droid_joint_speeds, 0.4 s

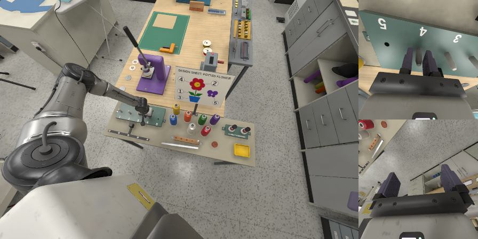R joints 132 71 -113 123 -69 98 -129, 384 -347 603, 0 0 -100, 0 -100 0, 94. L joints 55 63 -116 91 62 -35 74, 331 446 58, 0 0 -100, -46 89 0, 25. Torso joints 669. Base. Head 39 69. Camera 203 35 895, 28 23 -93, 63 -77 0

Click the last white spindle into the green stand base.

[0.00, 0.00, 0.00, 0.00, 0.00, 0.00, 0.00, 0.00, 0.12, 0.17, 0.06, 0.37, -0.11, -0.24, 0.12, 0.73, 0.000, 0.000, 0.000, 0.000, 0.00, 0.00]
